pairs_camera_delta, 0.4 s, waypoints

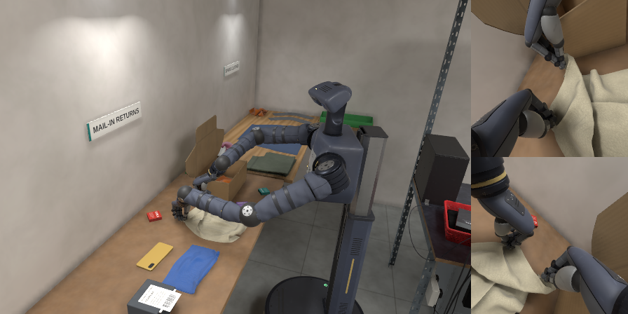R -174 200 1688, -5 91 41, -98 -12 16, 0, tips 14 49 124, 23 49 125, 2 49 126, -12 46 122, -28 49 110. L -239 287 1609, -4 90 43, 35 41 -84, 0, tips 13 -46 123, 21 -50 126, 2 -47 125, -12 -47 122, -28 -49 109. Base. Camera 1742, 3 -91 -41

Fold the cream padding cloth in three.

R: position x=+2 y=-6 z=-7 rotation rx=+0.0 ry=+0.0 rz=-0.1 grip=+1 thumb thumb_x=+6 thumb_y=+29 thumb_z=-15 index index_x=-4 index_y=-18 index_z=-9 middle middle_x=+4 middle_y=-11 middle_z=-6 little little_x=+0 little_y=+1 little_z=+0 | L: position x=+2 y=-9 z=-14 rotation rx=-0.2 ry=+0.1 rz=-0.3 thumb thumb_x=+5 thumb_y=-27 thumb_z=-14 index index_x=-2 index_y=+18 index_z=-9 middle middle_x=+2 middle_y=+7 middle_z=-4 ring ring_x=+0 ring_y=+0 ring_z=+0 little little_x=+0 little_y=+0 little_z=+0 | base forward=+0 left=+0 turn_left=+0.0
